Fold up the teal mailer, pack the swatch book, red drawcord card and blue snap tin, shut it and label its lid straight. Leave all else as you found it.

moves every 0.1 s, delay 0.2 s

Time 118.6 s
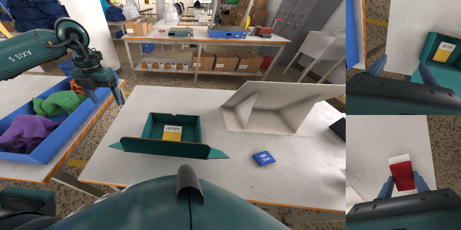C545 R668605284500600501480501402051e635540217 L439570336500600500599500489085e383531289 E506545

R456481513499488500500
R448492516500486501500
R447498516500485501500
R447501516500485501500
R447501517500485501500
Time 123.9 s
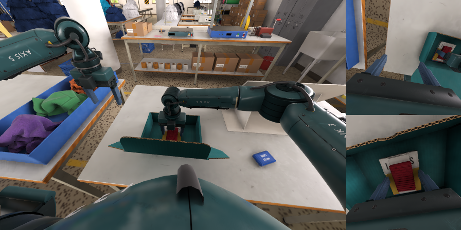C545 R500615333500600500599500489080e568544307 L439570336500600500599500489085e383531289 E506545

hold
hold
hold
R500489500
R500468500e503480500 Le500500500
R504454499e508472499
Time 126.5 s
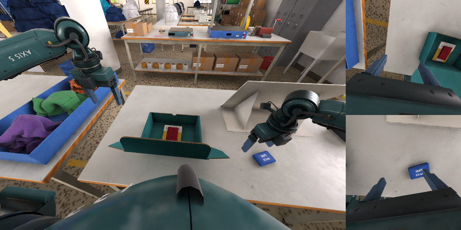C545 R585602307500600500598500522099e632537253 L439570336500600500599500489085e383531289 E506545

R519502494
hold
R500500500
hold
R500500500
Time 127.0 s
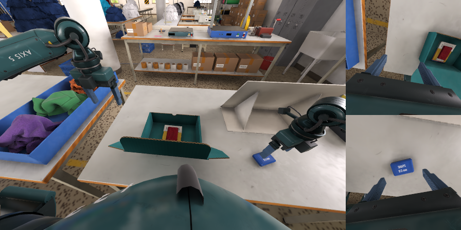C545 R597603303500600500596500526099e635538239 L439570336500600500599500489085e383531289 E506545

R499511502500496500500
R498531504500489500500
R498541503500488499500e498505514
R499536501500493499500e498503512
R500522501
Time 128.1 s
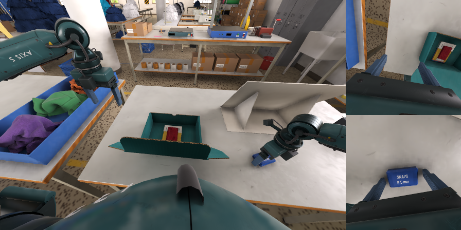C545 R597620305500600500592500539099e634540244 L439570336500600500599500489085e383531289 E506545

hold
hold
R500499500500500500467
hold
hold
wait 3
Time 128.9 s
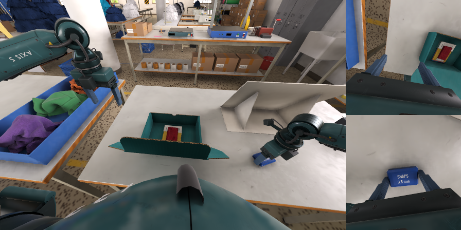C545 R597619305500600500592500539078e634540244 L439570336500600500599500489085e383531289 E506545

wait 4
R500479500
R499458501
R494448503500501501500
R486452504500502501500
R472465509500504500500
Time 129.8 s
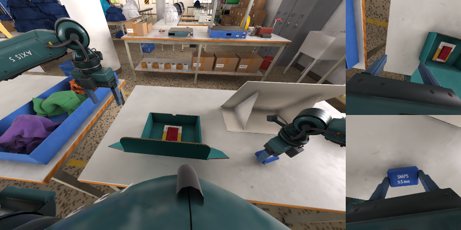C545 R597611305500600500592500539077e635539242 L439570336500600500599500489085e383531289 E506545

R459478512499506500500e492489535
R452491514499507500500
R450497515500507500500
R449500515500508500500
R449500516501508501500
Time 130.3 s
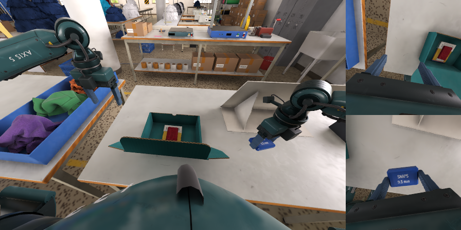C545 R581595309500600500595500531077e632534254 L439570336500600500599500489085e383531289 E506545

R450500515501507501500
R450501515500507500500e468495544
R450500515500507500500e466493541
R449500515501508501500
R450500514501508501500
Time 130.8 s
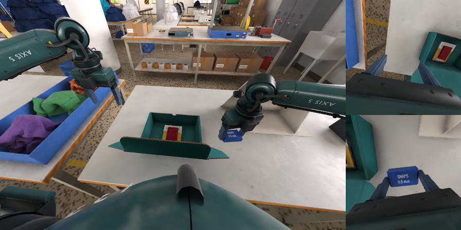C545 R552595318501600499599499516077e614531283 L439570336500600500599500489085e383531289 E506545

R450500514500507500500
R450500515500507500500
R450500515500508500500
R450500515501508501500
R450500514501507501500
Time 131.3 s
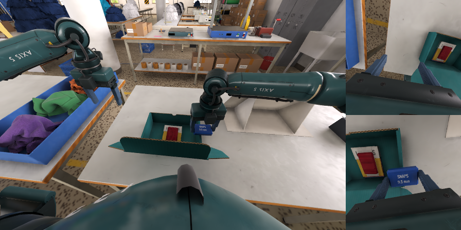C545 R528595325501600500600499504077e597532297 L439570336500600500599500489085e383531289 E506545

R450500514501507501500
R453500514500507500500
R470500509
hold
R501499501501500501500
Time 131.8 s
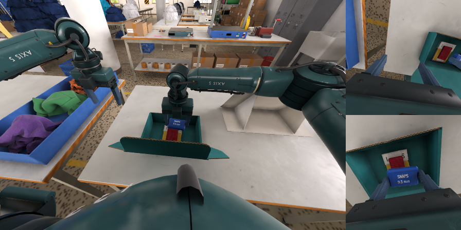C545 R500595332500600499599499489077e569533306 L439570336500600500599500489085e383531289 E506545

hold
R500503501
R500521500
R501538500
R501540500
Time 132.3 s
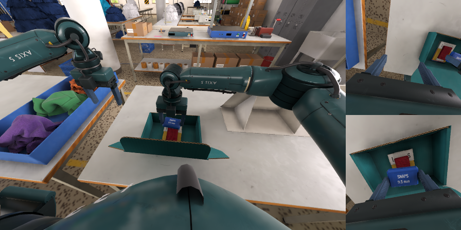C545 R500596333500600500599500489077e570533306 L439570336500600500599500489085e383531289 E506545

R501529500
R500515500e499504500
hold
R500501500
hold
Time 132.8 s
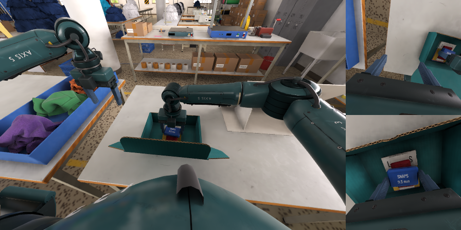C545 R500610333500600500599500489077e568540307 L439570337500600500599500489085e383531289 E506545

R500501500500500500510 L501501498498499499500
R500501500500500500509 L507506487491496492500
L513512475482493484500
L515514469478491480500e491511489
R500498500 L515513469477491479500e490509486
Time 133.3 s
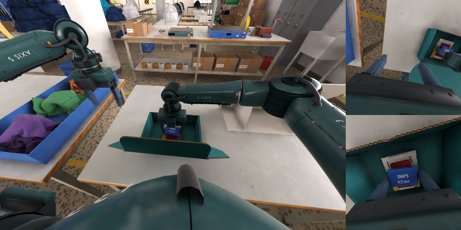C545 R500610333500600500599500489077e568540307 L441572331511599488599488495085e382533287 E506545

R500480500 L516512469477490479500e490511486
R500459500 L516512470476490480500
R501448499499501501500 L516511470476491480500
R504449496498501503500 L515510471477491479500
R507449494497502505500 L515509471477490479500
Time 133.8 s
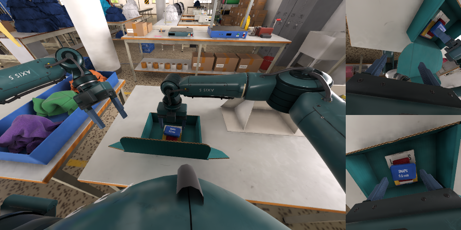C545 R500597333500600500599500489086e570533306 L450579315549575455587457524085e377540280 E506545

R509450490495502506500 L514508473479491481500
R514455485492504509500 L509505484487494488500
R520461480489505513500 L503502495495498496500
R528472474487507518500
R533483468484508522500
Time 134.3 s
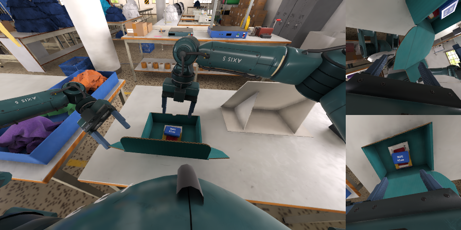C545 R505575327487599492598511484086e579526304 L455582305572544446569447548085e374544274 E506545

R535492466482509523500 L500500500500500500500
R535496465482509523500
R535498466482509524500
R536501466482509524500
R534509469483509522500
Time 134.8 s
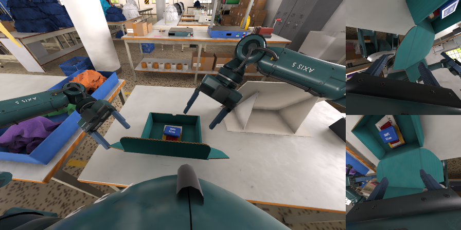C545 R522567311449581471584540463086e609536289 L455582305571544446570447548085e374544274 E506545

R531518472485508520500
R525531478488506516500
R518537484491504511500
R509527491495502506500
R503511497
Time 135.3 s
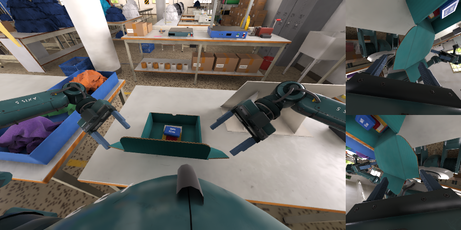C545 R538576297421548463560553440086e628549261 L455582305571544446570447548085e374544274 E506545

hold
hold
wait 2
L500500499
hold
hold
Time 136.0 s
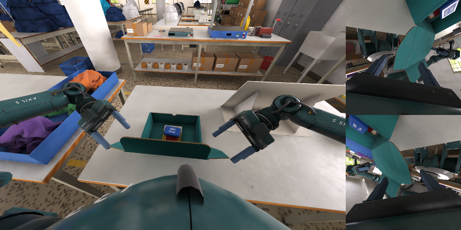C545 R539581295419544463558553438086e630552257 L455582305571544446570447548085e374544274 E506545

hold
R491511488 L504512485
R482521478 L509524473
R474520479 L519523473
R472512489 L525514482
R481506496 L519507491
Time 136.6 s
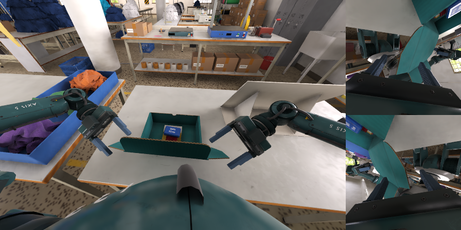C545 R536585291419544462558553438086e630553256 L457587299571544446570447548085e373545271 E506545

R493502499
R499500500500500500500
hold
hold
hold
